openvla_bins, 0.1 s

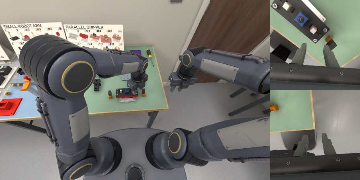R 222 -3 588, 0 52 85, 100 -6 4, 32. L 13 2 655, 0 53 85, 75 -57 35, 40. Base. Head -4 58. Camera 670, 0 -53 -85

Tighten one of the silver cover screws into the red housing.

128 128 128 128 128 128 73 128 131 134 128 117 111 36 128 128 128 128 128
